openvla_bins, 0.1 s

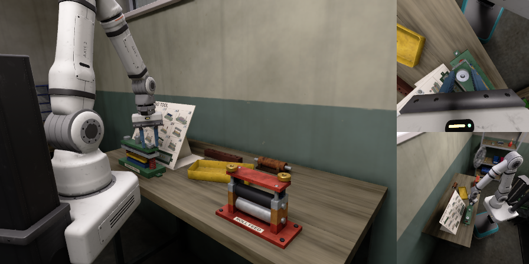R -188 46 958, 5 97 25, -97 11 -20, 39. Base. Camera 402, -5 -97 -25

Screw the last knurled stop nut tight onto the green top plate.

127 128 128 126 89 118 91 128 128 128
